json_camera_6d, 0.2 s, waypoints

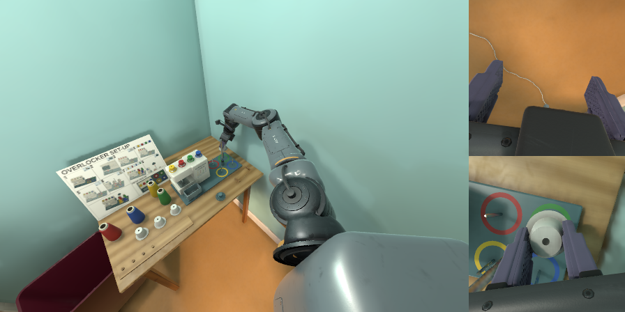R -74 -76 1035, -31 58 75, 41 -63 66, 35. L -302 610 511, 0 72 69, 7 -69 72, 94. Base. Head -86 44. Camera 803, 0 -72 -69
{"right": {"position": [-0.074, -0.076, 1.035], "rotation": [-0.857, -0.514, 0.043, 0.413, -0.632, 0.656], "gripper": 0.035}, "left": {"position": [-0.302, 0.610, 0.511], "rotation": [-0.998, -0.048, 0.050, 0.069, -0.691, 0.720], "gripper": 0.094}, "base": [0.000, 0.000, 0.000], "head": [-1.501, 0.765]}

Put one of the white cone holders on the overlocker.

{"right": {"position": [-0.075, -0.061, 1.048], "rotation": [-0.855, -0.516, 0.042, 0.413, -0.632, 0.656], "gripper": 0.001}, "left": {"position": [-0.302, 0.610, 0.511], "rotation": [-0.998, -0.048, 0.050, 0.069, -0.691, 0.719], "gripper": 0.094}, "base": [0.000, 0.000, 0.000], "head": [-1.501, 0.765]}
